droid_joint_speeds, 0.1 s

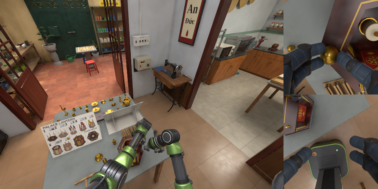R joints -5 -3 121 38 -99 109, 463 -128 1097, 17 -2 -99, -9 -100 0, 53, tips 0 -36 145, 12 35 146, -12 34 146. L joints -31 34 52 -30 -97 -70, 586 -46 983, -2 -15 -99, 18 97 -15, 14, tips 0 15 144, 12 -15 146, -12 -16 146. Torso joints 822. Base. Head -6 38. Camera 118 -10 1841, 78 -9 -61, -11 -99 0

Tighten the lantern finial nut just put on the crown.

[0.00, 0.00, 0.00, 0.00, 0.00, 0.00, 0.58, 0.000, 0.000, 0.000, 0.000, 0.000, 0.000, 0.000, 0.000, 0.000, -0.02, -0.06, 0.10, -0.11, 0.37, -0.83, 1.00, 0.000, 0.000, 0.000, 0.000, 0.000, 0.000, 0.000, 0.000, 0.000, 0.000, 0.000, 0.000, 0.00, 0.00, 0.00]
